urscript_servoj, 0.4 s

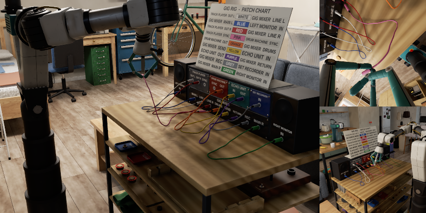R joints 103 41 -105 131 86 -62 -91, 473 0 171, 12 30 -95, -99 -1 -13, 28, tips 0 -10 175, -38 -22 123, -6 5 173. Torso joints 416. Base. Camera -212 -1421 569, 45 84 -31, 88 -48 -2
servoj([1.8013, 0.7216, -1.8256, 2.2905, 1.4950, -1.0740, -1.5895])
rq_move(214)
set_thumb([0.000, -0.010, 0.175])
set_index([-0.038, -0.022, 0.123])
set_middle([-0.006, 0.005, 0.173])
set_torso([0.416])
set_base([0.000, 0.000, 0.0000])

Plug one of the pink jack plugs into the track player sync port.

servoj([1.8923, 0.8167, -1.7912, 2.3333, 1.5232, -1.1722, -1.2987])
rq_move(236)
set_thumb([0.000, -0.008, 0.174])
set_index([-0.038, -0.021, 0.123])
set_middle([-0.004, 0.002, 0.170])
set_base([0.000, 0.000, -0.0001])
